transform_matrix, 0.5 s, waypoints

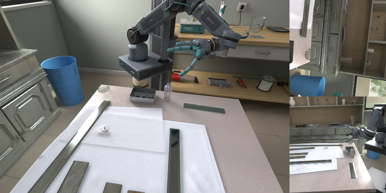R 171 515 282, 91 -34 -22, 0 -53 85, 142, tips 0 -82 146, 70 41 146, -71 41 147. Camera 657 985 546, -45 -67 -59, -83 56 0
matrix: 0.404 0.003 0.915 0.171 0.775 -0.532 -0.341 0.515 0.485 0.847 -0.217 0.282; gripper: 0.142; thumb: 0.000 -0.082 0.146; index: 0.070 0.041 0.146; middle: -0.071 0.041 0.147

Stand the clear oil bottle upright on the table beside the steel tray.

done
